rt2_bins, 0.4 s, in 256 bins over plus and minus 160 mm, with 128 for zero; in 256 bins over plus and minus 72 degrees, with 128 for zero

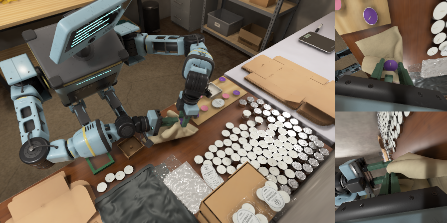R 568 175 107, 29 92 -25, -8 -24 -97, 3. L 580 208 97, -7 -20 -98, 92 -40 2, 36. Base. Camera 988 -159 789, -53 38 -76, 60 80 -2

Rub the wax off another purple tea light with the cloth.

0 128 128 128 128 128 128 246 130 127 127 129 132 148 182 128 128 128
